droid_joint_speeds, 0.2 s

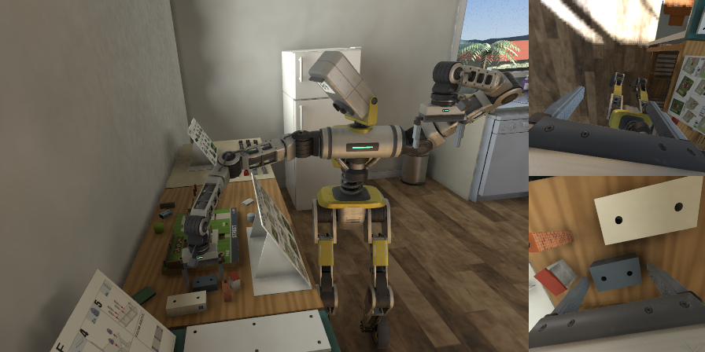R joints 76 68 -100 58 -82 68 -27, 433 -563 814, 0 0 -100, 27 -96 0, 102. L joints 155 46 -110 111 141 -102 63, 289 181 1223, 0 0 -100, 0 -100 0, 110. Torso joints 406. Base. Camera 1264 -259 1540, -92 -9 -39, -7 100 -5

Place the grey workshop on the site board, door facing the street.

[-0.12, -0.07, 0.00, -0.10, 0.05, -0.11, -0.04, 0.07, 0.00, 0.00, 0.00, 0.00, 0.00, 0.00, 0.00, 0.00, 0.000, 0.000, 0.000, 0.00]
